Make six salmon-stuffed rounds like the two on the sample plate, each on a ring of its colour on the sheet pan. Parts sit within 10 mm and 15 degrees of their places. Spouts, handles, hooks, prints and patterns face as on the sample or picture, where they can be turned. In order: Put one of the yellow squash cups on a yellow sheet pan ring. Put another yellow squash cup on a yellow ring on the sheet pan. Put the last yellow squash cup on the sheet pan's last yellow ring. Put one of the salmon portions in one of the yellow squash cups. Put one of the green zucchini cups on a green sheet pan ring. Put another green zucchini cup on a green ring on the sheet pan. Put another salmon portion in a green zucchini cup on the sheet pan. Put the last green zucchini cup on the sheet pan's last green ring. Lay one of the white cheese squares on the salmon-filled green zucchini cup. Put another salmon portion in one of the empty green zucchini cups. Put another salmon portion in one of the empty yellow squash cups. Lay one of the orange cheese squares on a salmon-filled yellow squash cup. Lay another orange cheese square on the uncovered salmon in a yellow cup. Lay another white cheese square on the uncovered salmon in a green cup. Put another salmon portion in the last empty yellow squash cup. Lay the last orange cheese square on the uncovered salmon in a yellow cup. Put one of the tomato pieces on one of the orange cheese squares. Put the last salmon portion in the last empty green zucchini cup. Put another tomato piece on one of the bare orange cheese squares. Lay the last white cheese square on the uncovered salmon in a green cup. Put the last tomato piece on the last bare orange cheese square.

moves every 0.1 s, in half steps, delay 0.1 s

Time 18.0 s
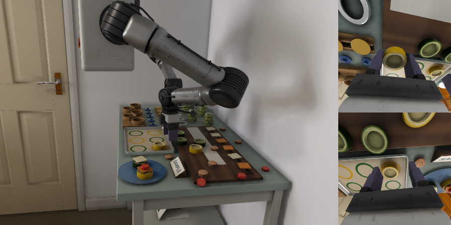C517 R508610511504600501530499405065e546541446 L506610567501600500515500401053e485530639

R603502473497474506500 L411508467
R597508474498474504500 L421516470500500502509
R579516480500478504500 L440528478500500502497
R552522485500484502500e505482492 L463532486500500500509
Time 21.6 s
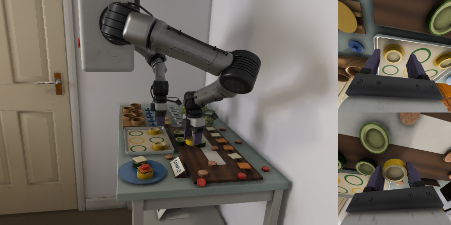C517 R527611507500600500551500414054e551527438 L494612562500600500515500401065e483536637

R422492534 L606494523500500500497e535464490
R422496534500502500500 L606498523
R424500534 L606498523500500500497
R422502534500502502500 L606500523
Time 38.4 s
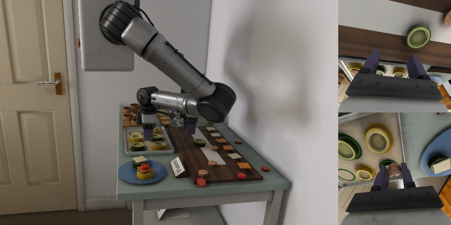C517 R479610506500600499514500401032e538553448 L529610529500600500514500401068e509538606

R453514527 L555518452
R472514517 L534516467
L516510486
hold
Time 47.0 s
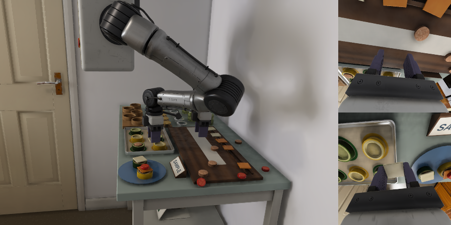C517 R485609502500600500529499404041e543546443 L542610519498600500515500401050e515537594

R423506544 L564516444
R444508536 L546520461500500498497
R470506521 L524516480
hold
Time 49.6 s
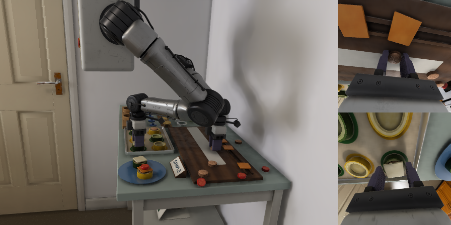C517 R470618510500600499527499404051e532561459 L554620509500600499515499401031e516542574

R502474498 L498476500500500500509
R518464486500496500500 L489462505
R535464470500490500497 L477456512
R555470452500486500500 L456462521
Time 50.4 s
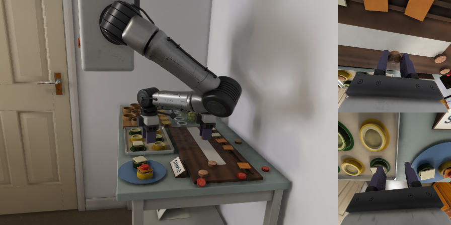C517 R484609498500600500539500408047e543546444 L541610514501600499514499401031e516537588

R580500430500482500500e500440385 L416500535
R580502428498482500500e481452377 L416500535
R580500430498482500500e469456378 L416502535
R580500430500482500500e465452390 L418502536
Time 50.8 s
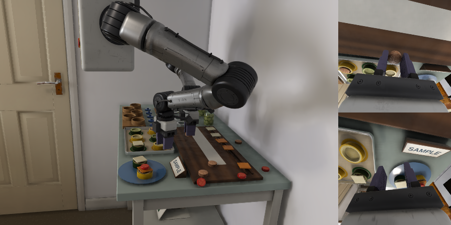C517 R501609483500600500550500414044e544533421 L524609522501600499515499401031e512538599

R580500430500482500500e462452401 L418500536
R582502430500482500500e459456413 L418500538
R580502432500480500500 L418502536
R578506432500482500500 L420506534
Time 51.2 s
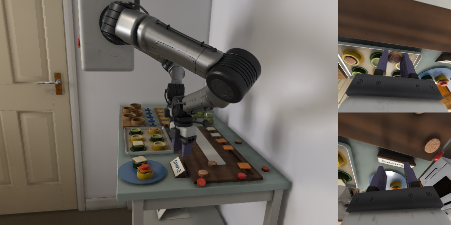C517 R517609469500600500561500421044e536524400 L508609529501600499514499401031e507540608

R573508437500482498500e467472452 L426508532
R558514450498486498500e470490463 L441512526
R538520464498490500500 L456516519
R520514482500494500500 L479512510
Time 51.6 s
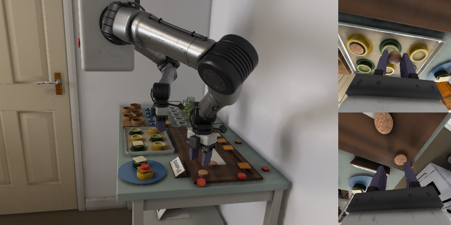C517 R532611456500600500570500429044e530517390 L492611535500600499515499401031e500544614

R509506493 L493506505
L500500500
hold
hold
hold
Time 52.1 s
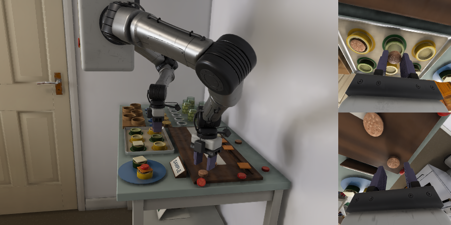C517 R534613454500600500572500430044e529517389 L490612537500600500515500401031e499545615

R500514504500500500497 L502514500
R499528506500500500496 L502528500
R499532506 L500534500
R500528502 L500528500
R500520500500500500497 L500520500
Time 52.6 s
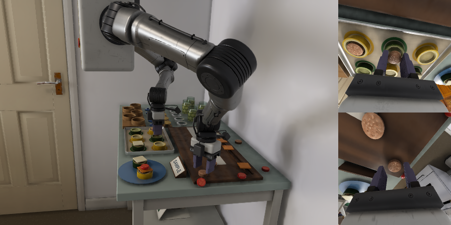C517 R534617455500600500572500430040e530520391 L490617537500600500514500401031e498547615

R500512500 L500512500
R500506500 L500506500
hold
hold
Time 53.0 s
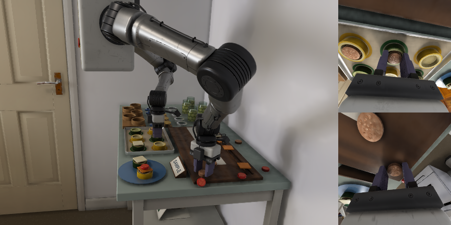C517 R534620455500600500572500430037e530522392 L490620537500600499514499401031e497548614

R500500500500500500497 L500500502500500500512
hold
R500500500500500500497
hold
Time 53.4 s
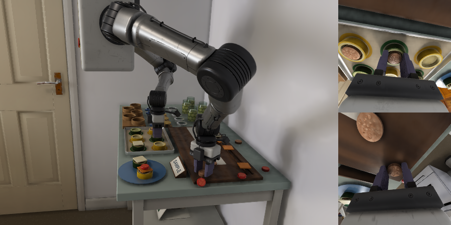C517 R534620455500600500572500430034e530522392 L490620537500600499514499401033e497548614

hold
hold
R500496500 L500498500
R500486500 L500486500
R500472502 L504470498
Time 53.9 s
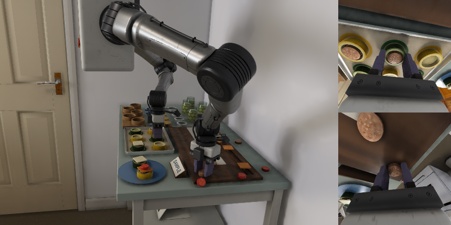C517 R534620455500600500572500430032e530522392 L490620537500600499514499401043e497548614

R490460515500504500500 L523460496500498500500
R481454532500508500500 L545458495500498500510
R464462555500510500500 L573466494500496500500
R452474571500510500500 L593476492502496500500
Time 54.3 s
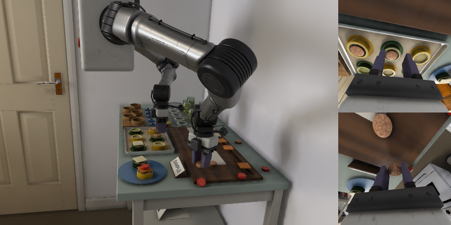C517 R531612459500600500569500428032e530519391 L496612536500600499515499401043e500544615

R443488583500510502500e538536562 L606488491500496500500
R443494586500512500500e540544577 L610494489500496500500
R442498588500512500500 L610498489500494500500
R441500586500512500500 L610498487500494500500
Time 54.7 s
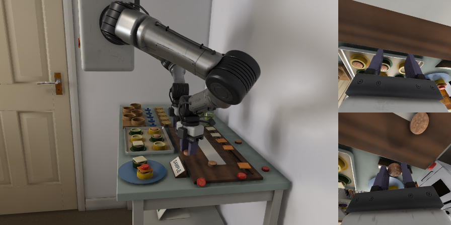C517 R520609476500600500563499423032e537526403 L517609534500600500519500402053e506537612

R441500586500512500500 L610500489
R441500586500512500500 L612500490500496498500
R440500588502512500500 L610500489500494498500
R441502584502512500500 L608502489
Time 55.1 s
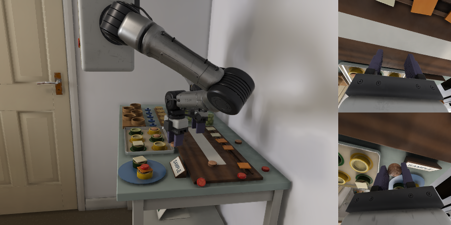C517 R508609494500600499556499417032e542538421 L540609532500600500522500403053e512534604

R443504583500512502500 L606504489500496500500
R448506577500510500500 L600508490500496498500
R457512564500508500500 L579516492500496498500
R467516545500506500500 L553522495
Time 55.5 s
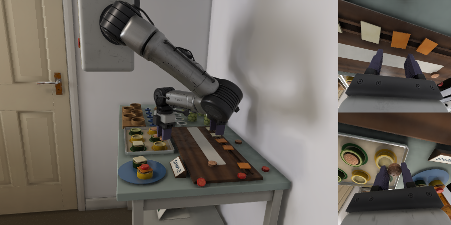C517 R497610510500600500550500413032e541549440 L561610530500600500525500403053e517533593

R484512522 L526516497500498500500
R495504508502502500500
hold
hold
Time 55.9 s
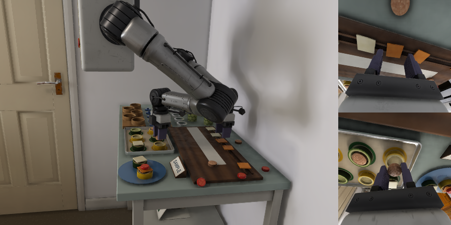C517 R493612514500600500547500412032e538553447 L566613529500600500527500404053e518535587

hold
hold
R502514500 L500516500500500500497
R502528500 L500530500
R500534500 L498534500
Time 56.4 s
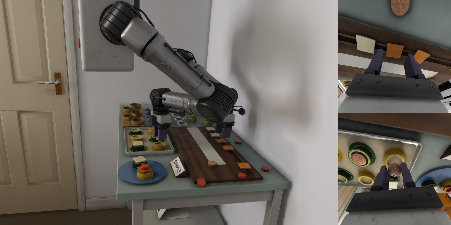C517 R494613515500600500547500412032e538554447 L566614529500600500527500404053e518535587

R498528498 L500526500
R500520500 L500520502500500498497
R500512500 L500514500
L500506500500500500497
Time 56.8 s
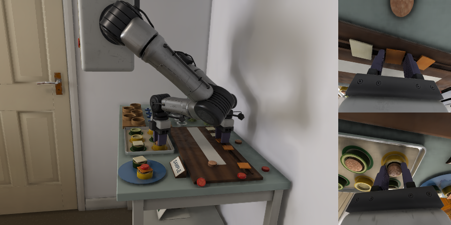C517 R494619514500600500547500412032e537556447 L566620530500600500527500404047e517539584

hold
R500500500 L500500500
R500500500500500500511 L500500500500500500497
hold
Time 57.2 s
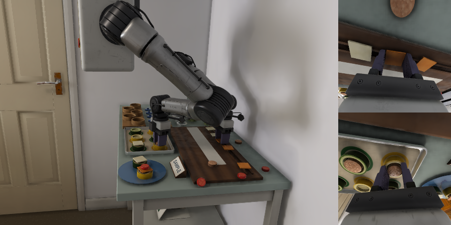C517 R494620514500600500548500412032e536556447 L566621530500600500527500404044e516539584

L500500500500500500497
hold
R500498500 L500498500
R500484500 L500486500
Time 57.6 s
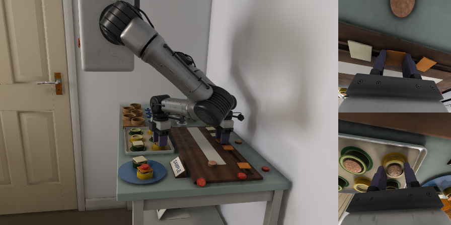C517 R494620514500600500547500412043e536556447 L566621530500600500527500404041e516539584

R504470498 L496472502
R521460488498504500500 L483458506
R543458472498510500510 L464454514
R565466457500514500500 L439462524
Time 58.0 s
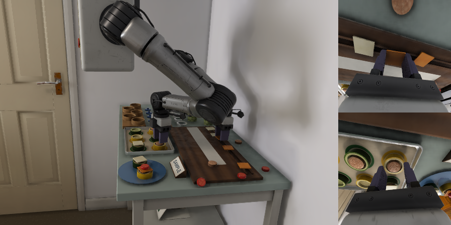C517 R495614514500600500547500412043e538553446 L565616530500600500527500404040e517536588

R584478445500514500500 L418474532
R593490439500514500500 L404488536
R599496440500516500500 L400494538e464504575
R601500440500516500500 L398500537
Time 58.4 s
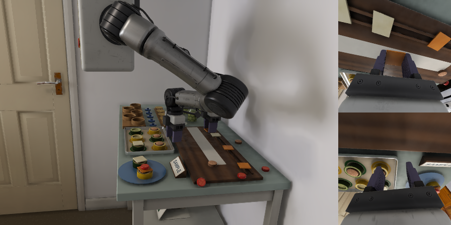C517 R511609503500600500538500407053e542543430 L550609536501600500527500404040e514533603

R601500442500516500500 L398502537
R601500442500516500500 L400502538
R602500444500516500500 L399502540
R600502444500516500500 L399502540
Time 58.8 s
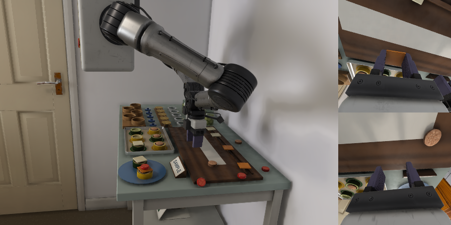C517 R532609491500600500527500404053e541534416 L529609543501600500527500404040e505534616

R602500446500516498500 L400500538
R604500447498516498500 L400500538
R606500451498516500500 L400502538
R601504454500514500500 L401504538
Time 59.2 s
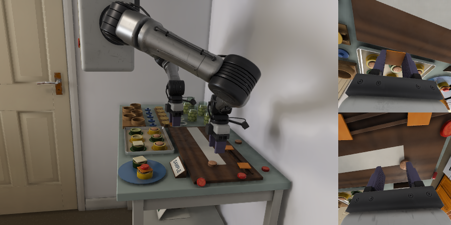C517 R553609480500600500516500401053e540528408 L508609551500600500527500404040e495535627

R595508458500514500500 L410504535
R576516466500512498500 L425508526
R555520478500510498500 L446510520
R525516489 L471506511
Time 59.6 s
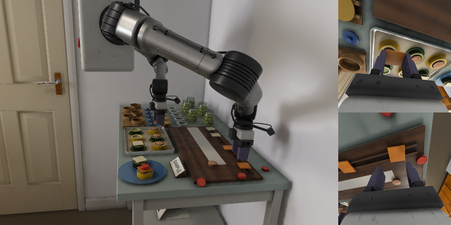C517 R572611472500600500506500400053e540526407 L490610558500600500527500404040e484537635

R509506495
L500500500
R500500500
R498502502500500500497 L500504500
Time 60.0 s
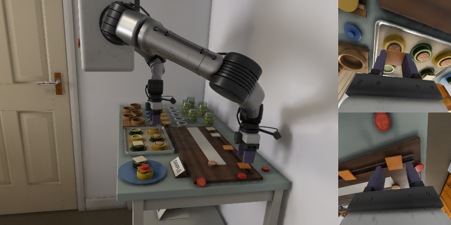C517 R575613470500600500504500400053e540527408 L486611559500600500527500404040e482538637

R500514500500500500496 L500516500
R500528500 L500528500
R500534500 L498530500
R500528500500500500497 L500526502
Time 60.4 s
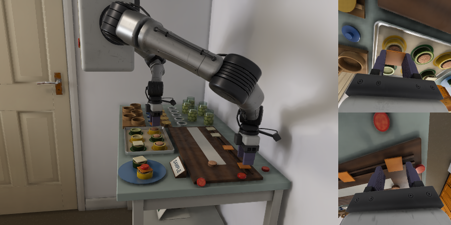C517 R575616470500600500504500400049e540528409 L486614559500600500527500404040e482540636

R502520500 L500520500
R500514500 L500514500
R500506500
L500502500
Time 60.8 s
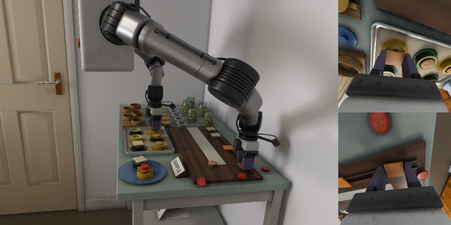C517 R575620470500600500504500400046e540531411 L486618560500600500527500404040e481542635

R502498500500500500497 L500500500498498500511
R500500500500500500496
R500500502 L500500500500500500500
R500500500500500500497
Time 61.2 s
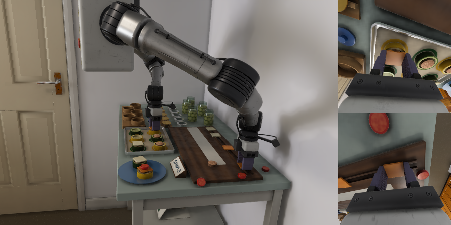C517 R576620470500600500504500400042e540531411 L486619560500600499527499404040e480542635

hold
hold
R500498500 L500498502
R500484500 L500488500
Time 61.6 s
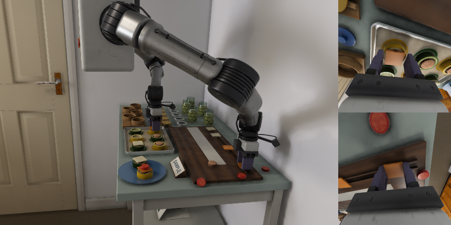C517 R576620470500600500504500400040e540531411 L486619559500600500527500404051e481542635

R496470502 L504476500
R481458510500498500500 L518466502
R460454520500496500500 L538462506
R436462537500494500500e503482492 L559470508
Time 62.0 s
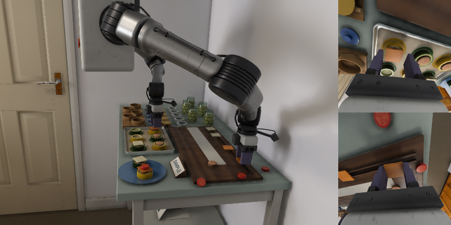C517 R573614471500600500505500400040e540528409 L488613560500600500527500404051e481539636

R415476547500492500500 L579480510
R402490554500492502500 L591490512500502500500e537464492
R398496556500492502500 L593494512
R398498556500492500500 L593498512
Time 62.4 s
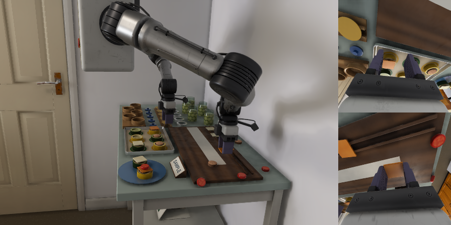C517 R555609481500600500510500400040e540527408 L504610562500600500526500403051e487532636

R396500555500492500500 L593498512
R398500556500492500500 L593500510500502500500
R400502556500492500500 L593500512
R400500556500492500500 L593500512
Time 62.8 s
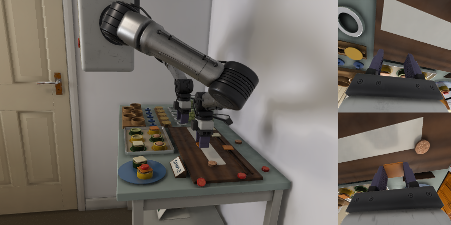C517 R534609492500600500516499401040e541533415 L524610564500600500525500403051e494528633

R398500556500492502500 L593500512500502498500
R398500556500490502500 L593500512
R398502556500490500500 L593502512
R400502554500492500500 L589504511
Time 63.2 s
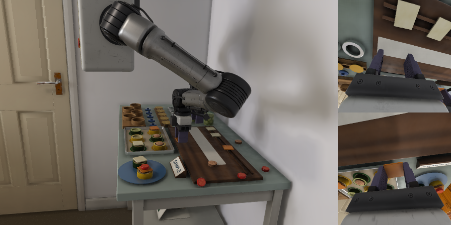C517 R514609504500600499522499402040e542542428 L543610567500600500524500403051e500526627

R406504550500494500500 L584508509
R423506542500494502500 L566516507500502500500
R445508530 L546520505
R470506515500498500500 L522514502
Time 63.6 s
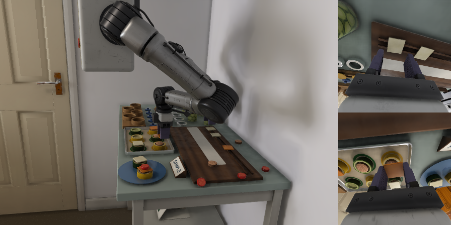C517 R496610513500600499526499404040e539552443 L558612569500600500524500403051e506528620

R487504505502498500500 L508506501
hold
R502500500
R502502500 L500502500500500500497
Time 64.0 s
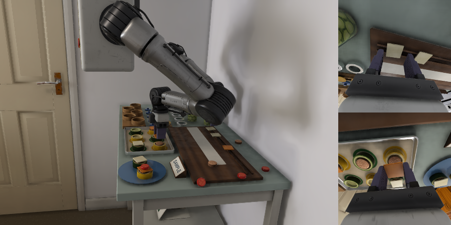C517 R493611514500600500527500404040e537555446 L560613569500600499524499403051e507529618

R502514500 L500514500
R500526498 L500526500
R500532498 L498532500
R500528498 L500528500
